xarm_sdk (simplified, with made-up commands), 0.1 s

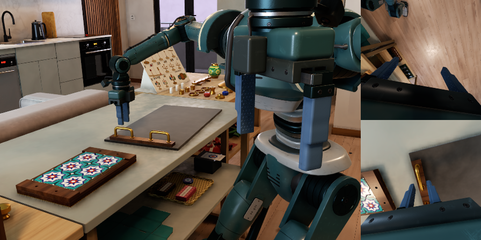R 325 -503 88, 0 -1 -100, -69 -72 0, 30. L 357 472 339, 0 0 -100, 0 100 0, 110. Base. Camera 589 792 479, -34 -89 -29, -93 36 -3
right.set_servo_cartesian([324.9, -503.2, 88.5, 179.9, -0.4, -43.8])
right.set_gripper_position(231)
left.set_servo_cartesian([357.4, 471.8, 338.7, -180.0, 0.0, 180.0])
left.set_gripper_position(850)
base.move(0.0, 0.0, 0.0)

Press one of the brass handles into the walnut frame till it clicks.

right.set_servo_cartesian([324.1, -503.8, 82.5, 179.8, -0.4, -43.6])
left.set_servo_cartesian([357.6, 471.9, 338.6, -180.0, 0.0, 180.0])
base.move(-0.1, -0.1, 0.0)
